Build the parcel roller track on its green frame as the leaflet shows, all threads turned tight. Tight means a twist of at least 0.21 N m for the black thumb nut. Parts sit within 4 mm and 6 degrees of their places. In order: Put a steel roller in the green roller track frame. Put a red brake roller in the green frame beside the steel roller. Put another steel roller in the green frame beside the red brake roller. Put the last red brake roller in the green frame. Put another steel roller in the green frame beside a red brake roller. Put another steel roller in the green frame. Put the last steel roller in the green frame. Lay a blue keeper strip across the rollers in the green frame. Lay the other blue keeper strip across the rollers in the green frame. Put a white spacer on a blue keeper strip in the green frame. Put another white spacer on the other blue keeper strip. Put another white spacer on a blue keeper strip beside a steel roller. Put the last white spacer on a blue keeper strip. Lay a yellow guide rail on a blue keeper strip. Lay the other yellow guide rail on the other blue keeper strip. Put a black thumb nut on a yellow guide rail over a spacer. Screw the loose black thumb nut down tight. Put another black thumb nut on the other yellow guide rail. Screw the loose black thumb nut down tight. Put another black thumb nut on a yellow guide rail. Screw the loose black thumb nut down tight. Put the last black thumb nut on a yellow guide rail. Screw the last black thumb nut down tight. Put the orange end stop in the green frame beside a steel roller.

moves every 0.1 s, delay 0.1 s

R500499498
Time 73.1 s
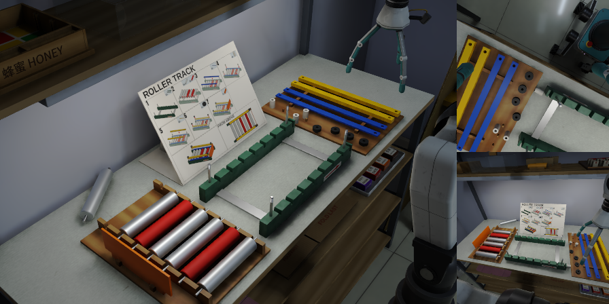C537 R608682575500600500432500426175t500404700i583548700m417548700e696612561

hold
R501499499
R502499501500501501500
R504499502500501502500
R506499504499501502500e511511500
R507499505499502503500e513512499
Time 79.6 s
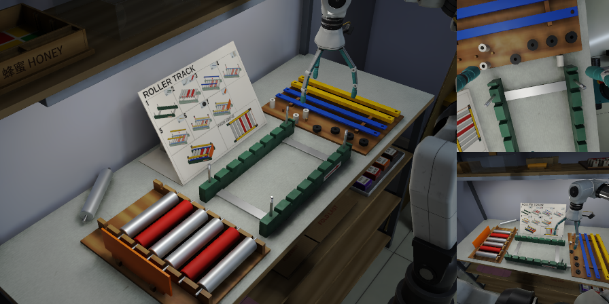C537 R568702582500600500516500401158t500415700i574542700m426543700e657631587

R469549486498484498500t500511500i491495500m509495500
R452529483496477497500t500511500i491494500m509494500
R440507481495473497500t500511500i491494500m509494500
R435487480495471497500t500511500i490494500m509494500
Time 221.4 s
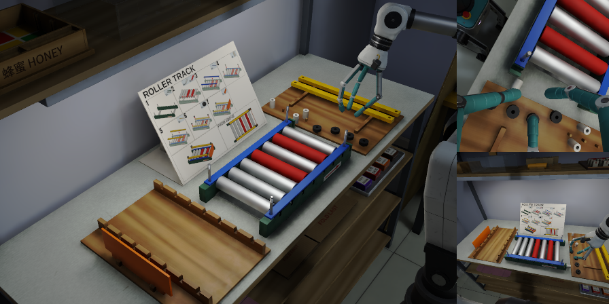C537 R590718579469593482428489568038t500475700i522513700m477513700e699662577

R502556500
R498544498
R496533496
R497518497
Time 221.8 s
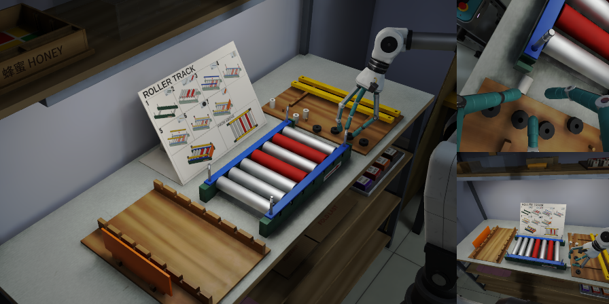C537 R590736580468593482428489568038t500475700i522513700m477513700e701665575

hold
hold
hold
Rt500496500i497499501m502499501
Ri498499501
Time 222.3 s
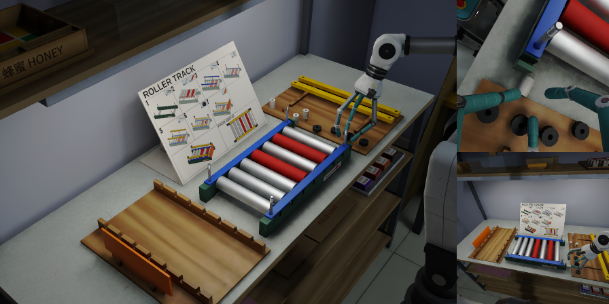C537 R590739579468593482428488568038t500475700i522513700m477513700e700665576

Rt500496500i498499501m502499501
Rt500496500i497498500m503498501
Rt500496500i496498500
Rt500496500i496498500m504498500
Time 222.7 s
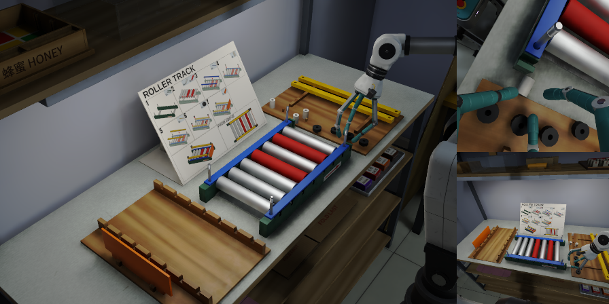C537 R590739579468593482428488568038t500469700i519511701m480512701e700665576

Rt500496500i496498500m505497499
Rt500496500i496498500
Rt500497500i496497500m504497500
Ri496497499m504498500
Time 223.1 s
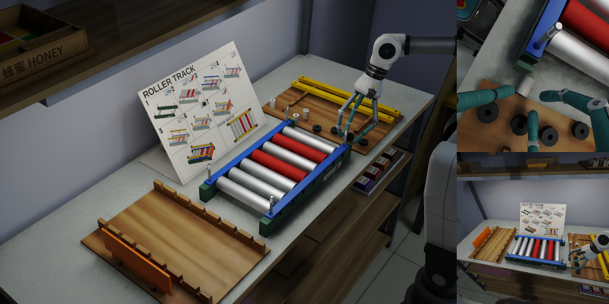C537 R590739579468593482428488568034t500464700i514508701m485509700e700665576

Ri495497499m504498500
Ri496498499m505497499
hold
hold
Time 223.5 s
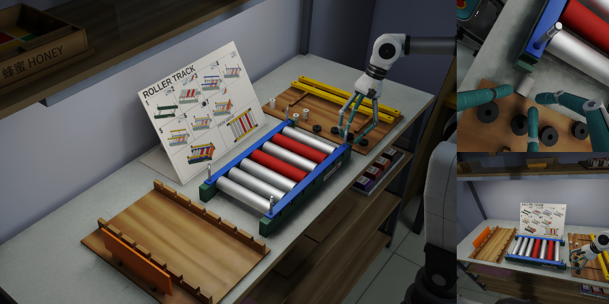C537 R590739579468593482428488568026t500463700i509505700m490506700e700665576

R497503496
R494508493501501499500
R492514491
R492516492
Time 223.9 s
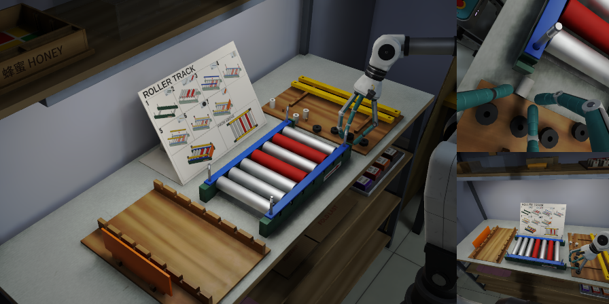C537 R589741579468593483428488568024t500463700i508505700m492504700e700665576

R493515494
R495512495
R497507497
hold
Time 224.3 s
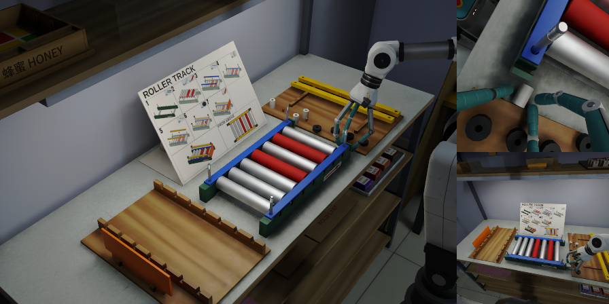C537 R587746577469593483428488569024t500463700i508505700m492504700e697666578

hold
R500500498
Rm498501500
hold
Rt500502501m498500500
Rm498500501
Rt500502501
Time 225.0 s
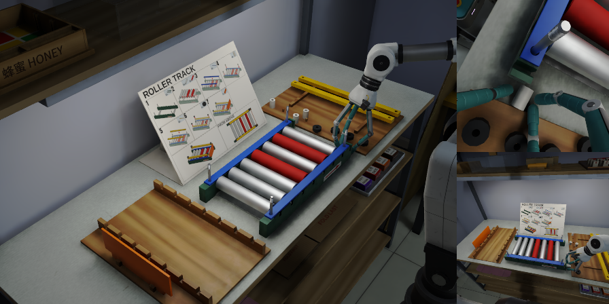C537 R586747577469593483428488569023t500463700i508505700m493504699e696666578

Rt500503501m498499501
Rt500504500
Rt500504500m498498501
Rt500505500
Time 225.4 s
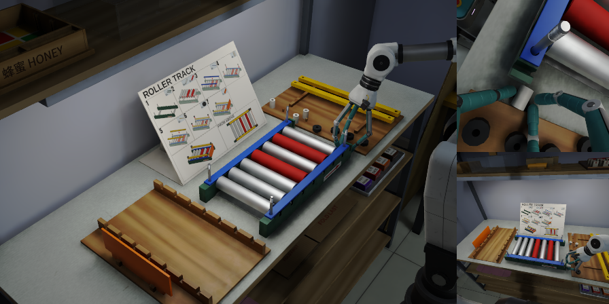C537 R586747577469593483428488569020t500468701i508505700m493504699e696666578

Rt500504500
Rt500505500m497499501
Rt500505500m496500501
Rt500505500m495501502
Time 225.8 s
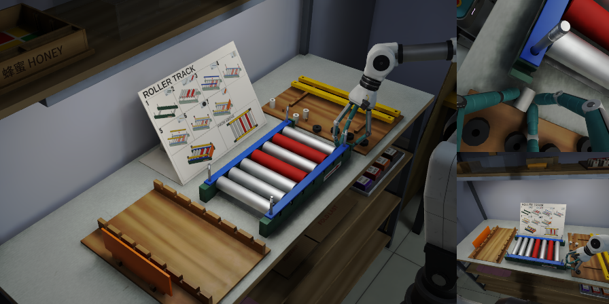C537 R586747577469593483428488569016t500473701i508505700m494504699e696666578

Rt500505499m494501501
Rt500506499
hold
Rt500504499i499498499m496500501
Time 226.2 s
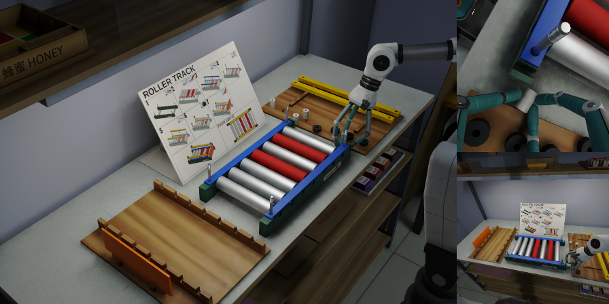C537 R586747576469593483428488569015t500477701i508505700m493505699e696666578

Ri499497499
R500499500i500496499
R500494500i500496500
R500489499i500496500
R500485499m498499500
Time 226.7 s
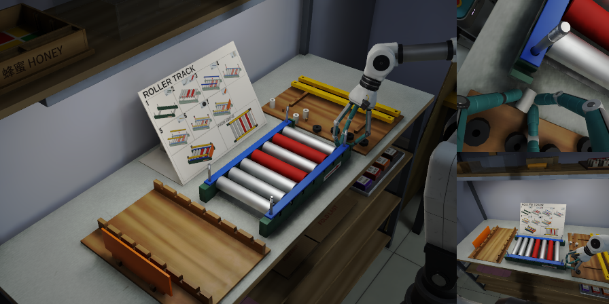C537 R586747577469593483428488569015t500477701i508504699m492505699e697666578

R500483498
R499483498i499501499m499499499
R500485498m498499500
R500489499i498501499
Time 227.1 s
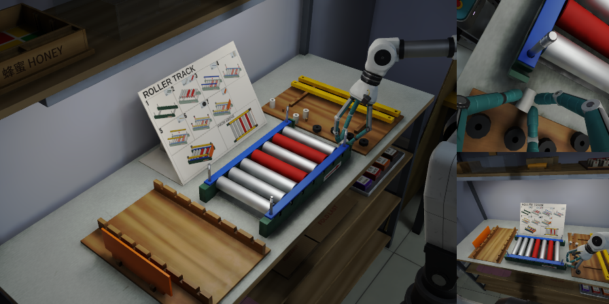C537 R586742577469593483428488569016t500477701i508504700m490505700e697666578

Ri499499500
Ri500497500
Ri501495500
hold
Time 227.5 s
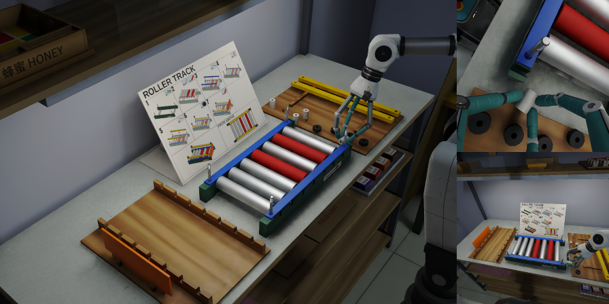C537 R586740577469593483428488569017t500478701i507506699m488506700e697665578

R500499498
hold
hold
R499499498
hold
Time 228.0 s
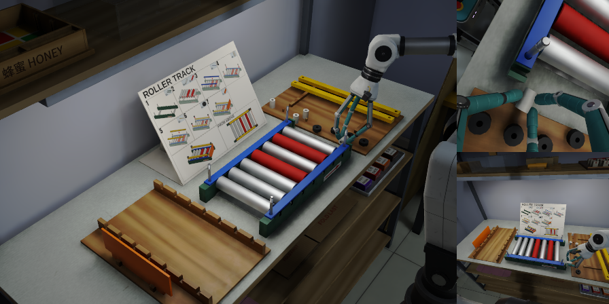C537 R586740577469593483428488569017t500477701i508505700m488506700e697665578

hold
hold
R499488498499502500500
R498479499498506500500
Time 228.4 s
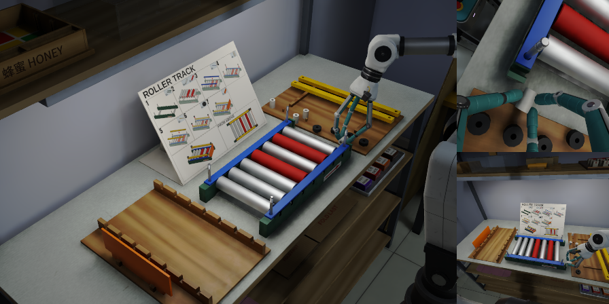C537 R586740577469593483428488569017t500477701i508505700m488506700e697665578

R494475501493515500500
R490480504488526500500
R485484507481537500500
R482487509477545499500
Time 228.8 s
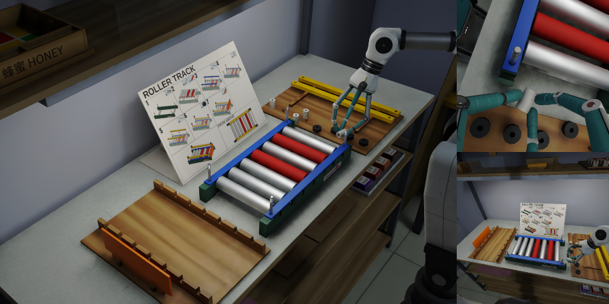C537 R583733578465592481444495582017t500477701i508505700m488506700e697665578

R481488509473548498500
R480489509471549497500e498499502
R479489509469549496500e497498502
R479489509468549496500
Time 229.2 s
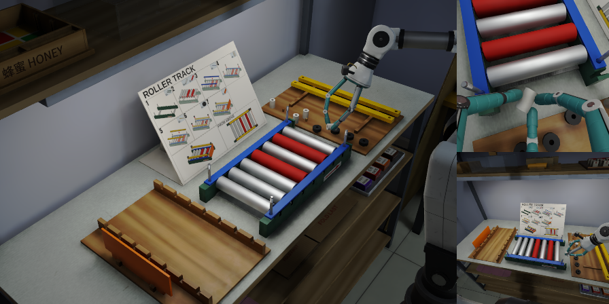C537 R576729581455586475495525597017t500477701i508505700m488506700e696665578

R480489509467547495500
R480489509466546494500
R480489509464545493500
R479489509462544492500
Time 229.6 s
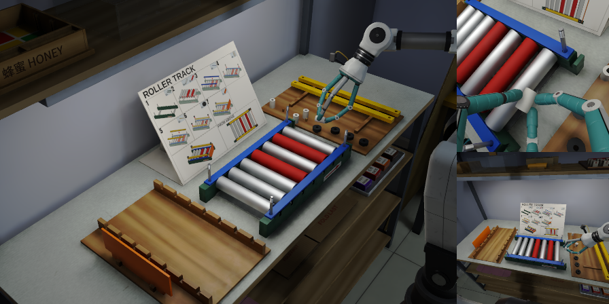C537 R569725584445578471545557569017t500477701i508505700m488506700e695665579

R479490509461542492500
R479490509460541492500
R479490509459540491500
R480490509457538490500e492499504
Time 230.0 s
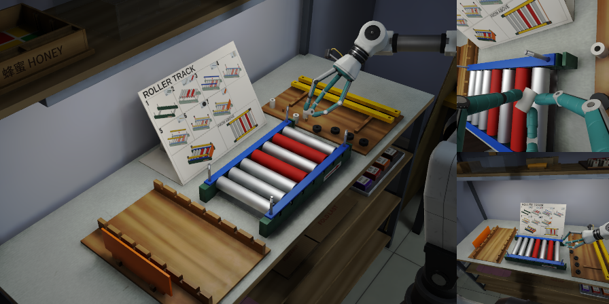C537 R561721587436569466571570508017t500477701i508505700m488506700e692666581

R479489509456537489500e489500505
R479489509456535489500e489500505
R480490509456533488500
R481491507457530489500
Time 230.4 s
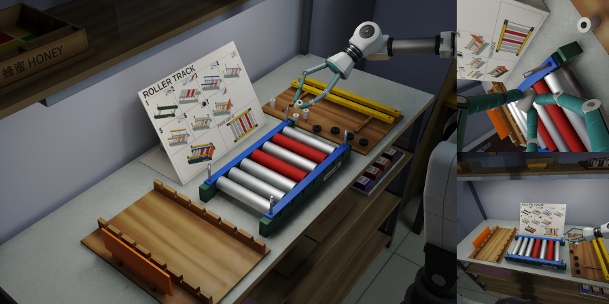C537 R554717591428559462569549446017t500477701i508505700m488506700e688666582

R483491507463525490500
R487494504470519492500
R491498503480513495500
R495503501487508497500
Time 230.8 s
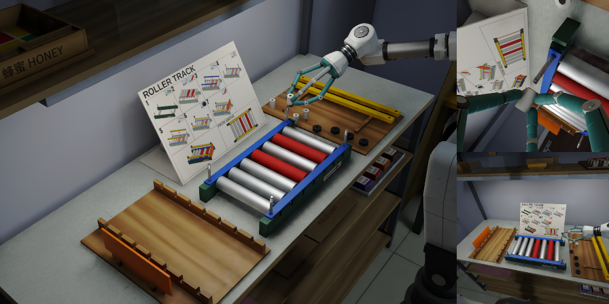C537 R548715593424551460554515417017t500477701i508505700m488506700e685666584

R498504500
hold
hold
hold
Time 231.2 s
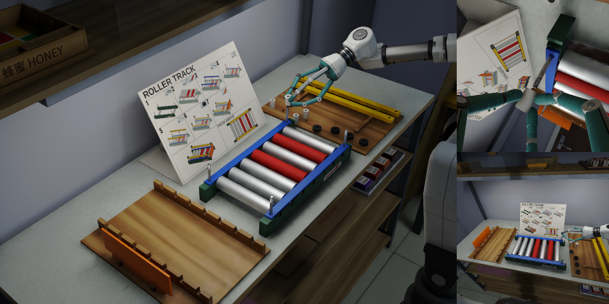C537 R547716594422548459548504412017t500477701i508505700m488506700e684667584

R500498498
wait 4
R500498498
hold
hold
R501501498496500506500
R501504498492500511500
R502505499492500510500
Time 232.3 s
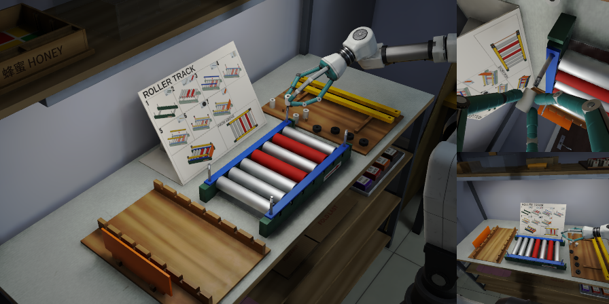C537 R547716594422547459548504412017t500477701i508505700m488506700e684668584

hold
hold
R500499498500500501500
hold
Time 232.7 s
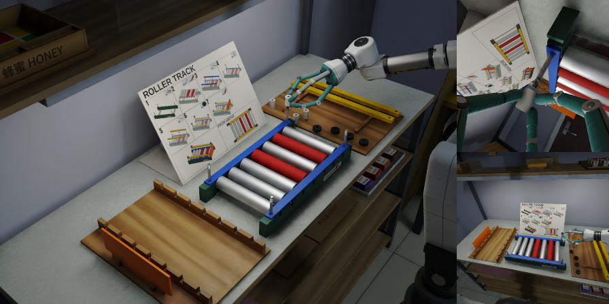C537 R547717594418537456548502412017t500477701i508505700m488506700e685670584

hold
hold
R500501498
R500505498499500500500
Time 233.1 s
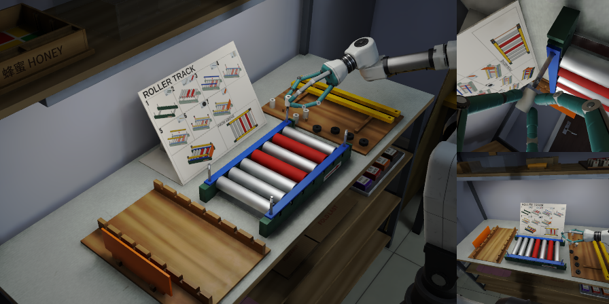C537 R547717593418536456548502412017t500477701i508505700m488506700e685671583

R500507499
R500507499
R500504499
hold
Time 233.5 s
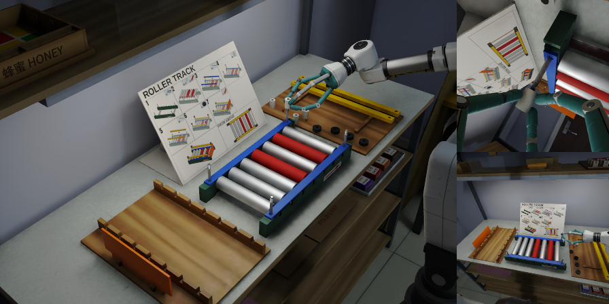C537 R547719593418536456548502412017t500477701i508505700m488506700e684671584

hold
hold
R500507498
R500516498
R500524498
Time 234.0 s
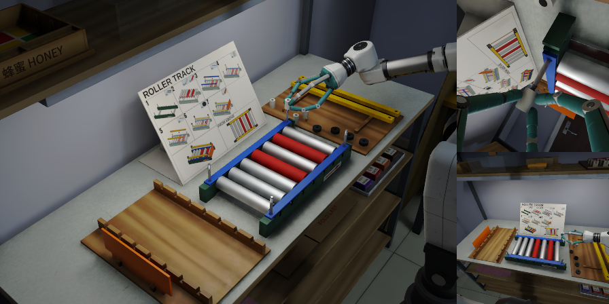C537 R547720593418536456548502412017t500477701i508505700m488506700e684672584

R500527499
R500526499
R500522498
R500514498
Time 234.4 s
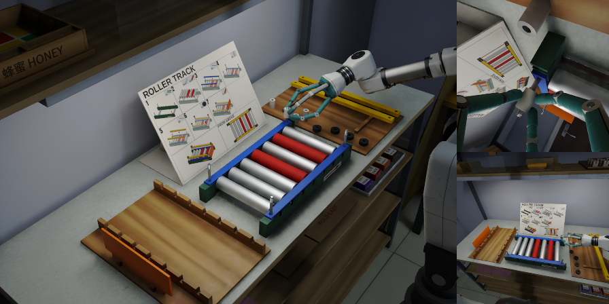C537 R547729593418536456548501412017t500477701i508505700m488506700e682675584

hold
hold
hold
hold
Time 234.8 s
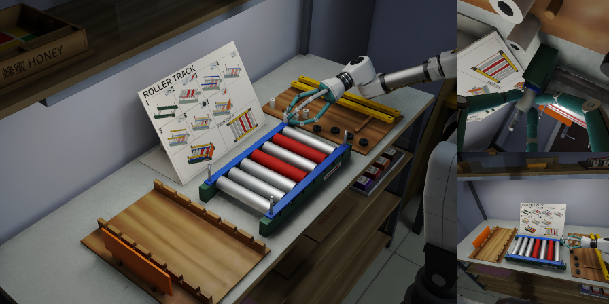C537 R546733593418536456548502412017t500477701i508505700m488506700e682676584

Rt500497499i503502500m497502500
Rt500498499i502502499
Rt500498499i502502499
Rt500496500i501500500
Rt500496500i500499501
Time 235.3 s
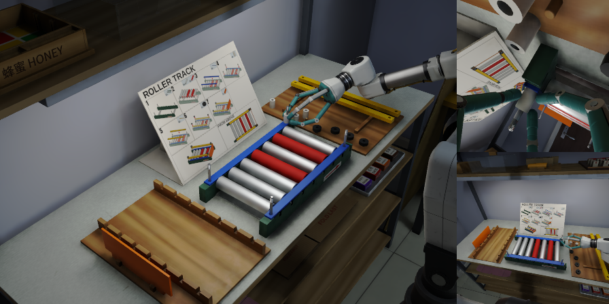C537 R546733593418536456548502412022t500475700i510506699m486507700e682676584

Rt500496500m500501500
Rt500496500
Rt500496500i499500500m499501500
Rt500497500
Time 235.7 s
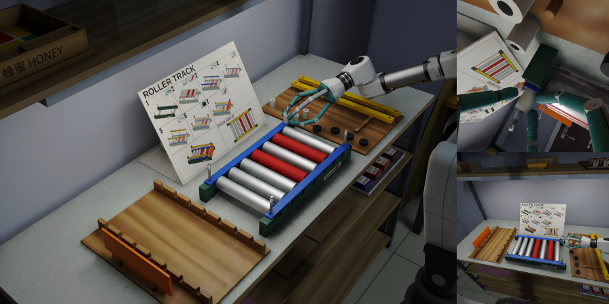C537 R546733593418536456548502412026t500470700i510505700m485508700e682676584

hold
hold
R507495503t500508500i513507500m493504500
R514491506
R518487510501501498500
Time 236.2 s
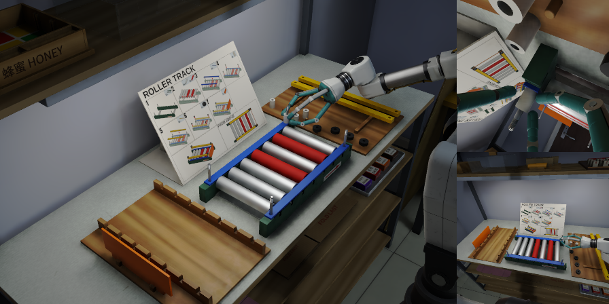C537 R547733594418536456548502412031t500469700i512507700m483510700e682676584

R516487510501501495500
R510489509503502486500e501484501
R503491509505503477500
R498492511508506466500
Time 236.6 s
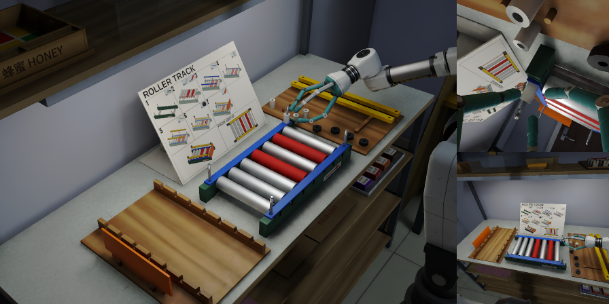C537 R552730597419541457547500412038t500475700i522513700m478513700e685673583

R495493513510509457500
R493494517513513451500
R493494519516516448500e426444513
R494494519518517451500e419442507
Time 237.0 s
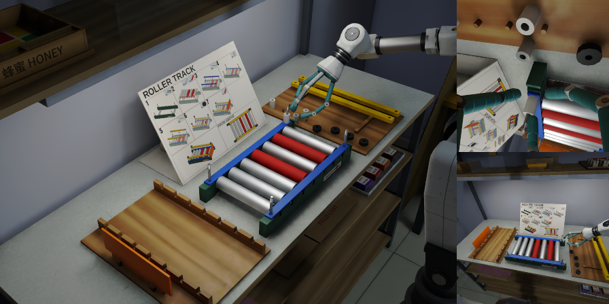C537 R552730602442575468537489408038t500475700i522513700m478513700e675662587

R494494517519516456500e418451501
R495497513517514465500e428469497
R496501508514511473500
R498507505509507483500
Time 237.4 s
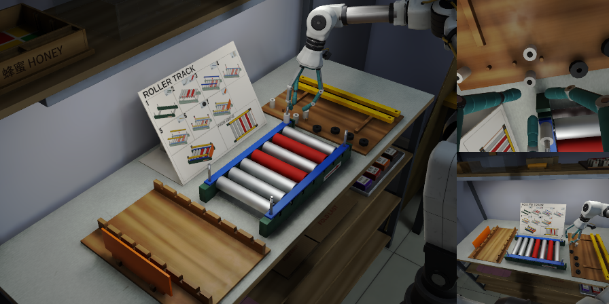C537 R553730610484598492515494401038t500475700i522513700m478513700e649645589

R499511502505503491500
R501510500502501496500
hold
hold
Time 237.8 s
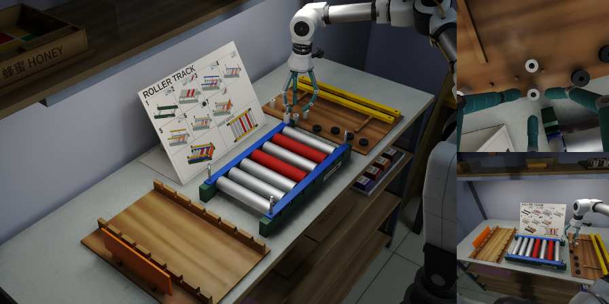C537 R554734612500600500508500400038t500475700i522513700m478513700e639643588

hold
hold
R499508498
R499517497
R500523498
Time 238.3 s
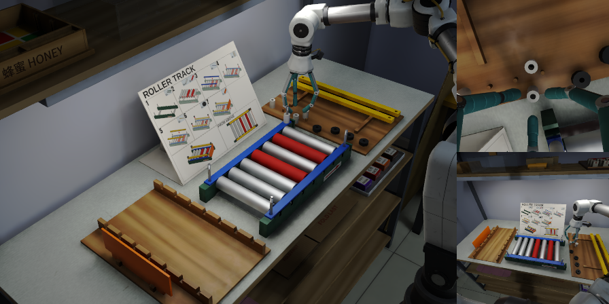C537 R554735612500600500508500400038t500475700i522513700m478513700e638643588

R500521498
R501514498
R500506498
hold
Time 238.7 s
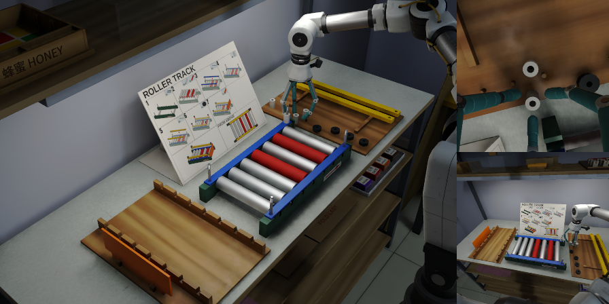C537 R554742612500600500508500400038t500475700i522513700m478513700e637647588

hold
hold
Rt500506500i494497500m506497500
Rt500512500i490494500m511494500
Rt500512500i489494500m512493500
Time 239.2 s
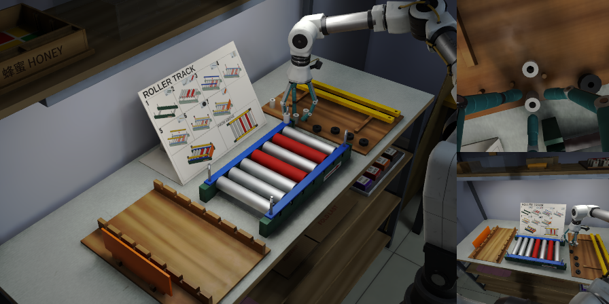C537 R554743612500600500508500400031t500479700i519511700m481511700e637647588

Rt500503499i496498499m504498499
Rt500506498i492495497m508495497
Rt500509497i489494495m511494495
R500493499i490494496m510494496
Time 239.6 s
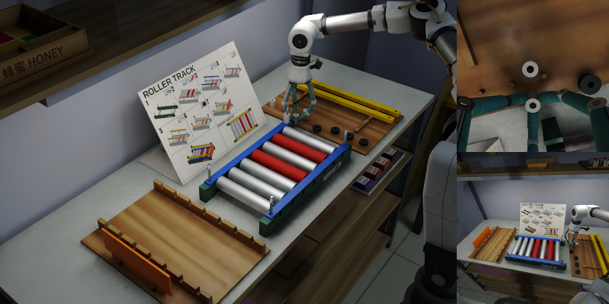C537 R554743612500600500508500400015t500486699i513507699m488507700e637647588

R500484499
R501474497t500507498
R504469493
R508470486
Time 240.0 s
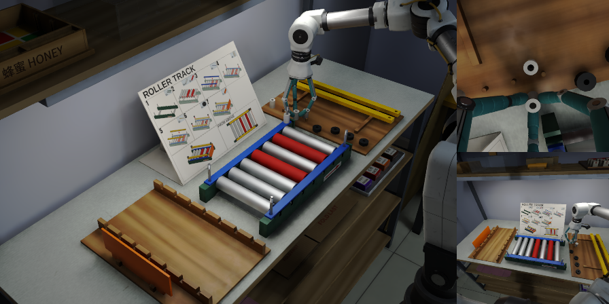C537 R554738612500600500508500400015t500487699i512507699m489507699e638646588

R513475477
R521478466
R528477454e534486498
R533475445
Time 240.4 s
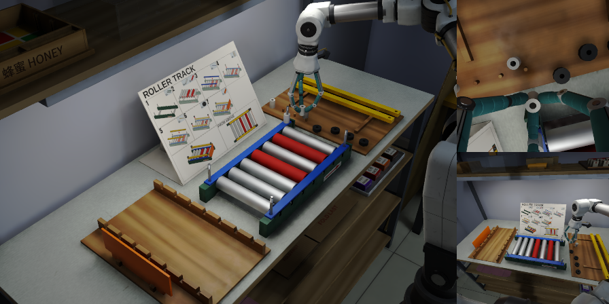C537 R558730604500600500508500400015t500486699i512507699m489507699e644641588

R537473439
R538474437
R538473437
R537474439e532494494
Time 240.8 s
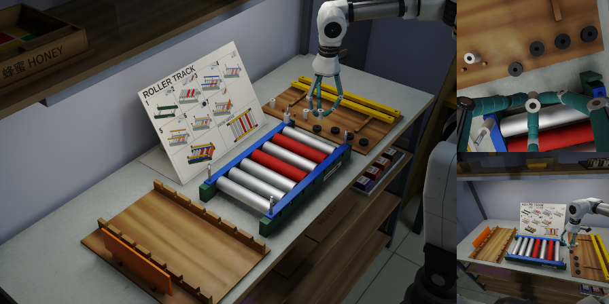C537 R570721584499600501508501400015t500486699i512507699m489507699e657637586

R533476444
R528480453i491493497m508493497
R522484463
R516491474
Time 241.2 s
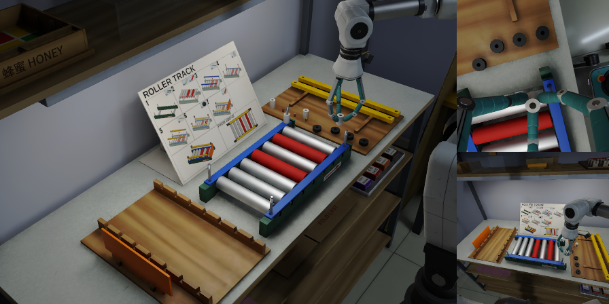C537 R581714566499600501508501400015t500486699i512507699m488507699e667635584

R510498483
R505503490
hold
hold
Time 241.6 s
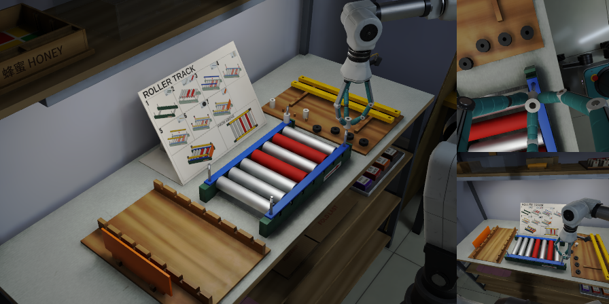C537 R584713561500600500508500400015t500486699i512507699m488506699e670635584

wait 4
R500499499
R500500499
hold
hold
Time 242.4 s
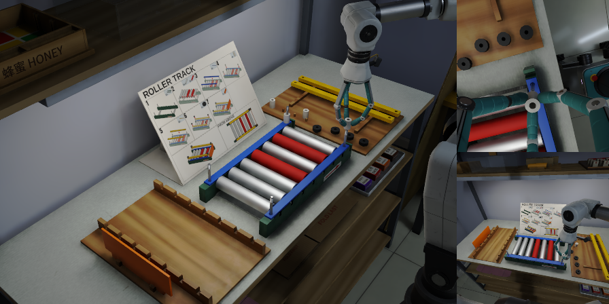C537 R584714561500600500508500400015t500486699i512507699m488506699e669635584

Rt500508497i492493496
hold
hold
R500502499
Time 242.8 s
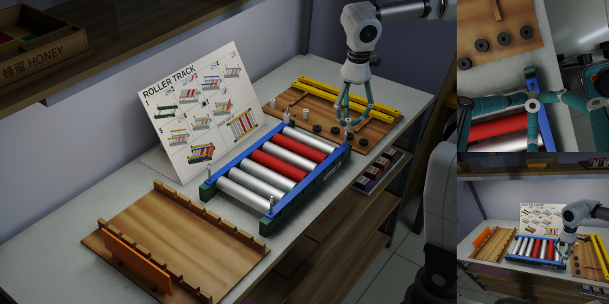C537 R584714561500600500508500400015t500486699i512506699m488506699e669635584

R500505499
R500508499
R500508498
hold
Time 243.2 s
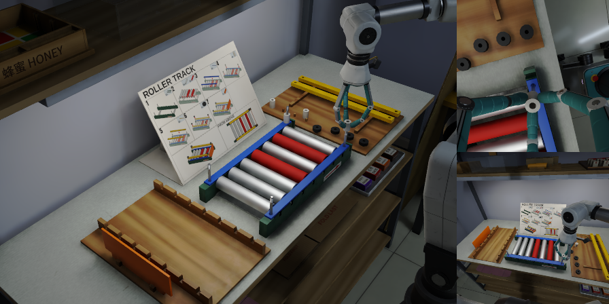C537 R584716561500600500508500400015t500486699i512506699m488506699e669636584

R501502498
hold
hold
R500499499
hold
